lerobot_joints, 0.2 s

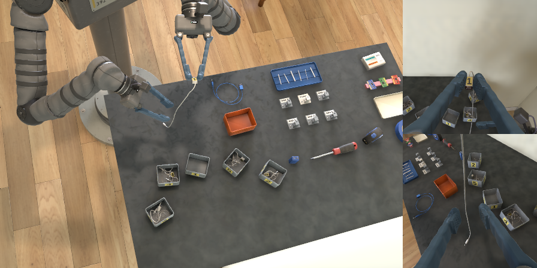R joints 41 34 -32 131 80 -103 -127, 533 -80 1046, 59 49 -64, 65 -76 1, 36. L joints 66 10 -31 122 72 -116 -112, 575 -21 1297, 79 -53 -31, -55 -83 0, 13. Camera 941 -390 2226, -22 28 -93, 60 80 10
{"right_j1.pos": 40.9, "right_j2.pos": 33.9, "right_j3.pos": -32.3, "right_j4.pos": 130.8, "right_j5.pos": 80.4, "right_j6.pos": -102.8, "right_j7.pos": -127.2, "right_grip.pos": 29, "left_j1.pos": 65.8, "left_j2.pos": 9.8, "left_j3.pos": -31.0, "left_j4.pos": 121.9, "left_j5.pos": 71.9, "left_j6.pos": -115.7, "left_j7.pos": -111.9, "left_grip.pos": 10}

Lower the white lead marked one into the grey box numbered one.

{"right_j1.pos": 40.7, "right_j2.pos": 33.9, "right_j3.pos": -32.3, "right_j4.pos": 130.9, "right_j5.pos": 80.1, "right_j6.pos": -102.7, "right_j7.pos": -127.3, "right_grip.pos": 29, "left_j1.pos": 65.7, "left_j2.pos": 9.8, "left_j3.pos": -31.0, "left_j4.pos": 121.9, "left_j5.pos": 71.6, "left_j6.pos": -115.5, "left_j7.pos": -112.1, "left_grip.pos": 0}
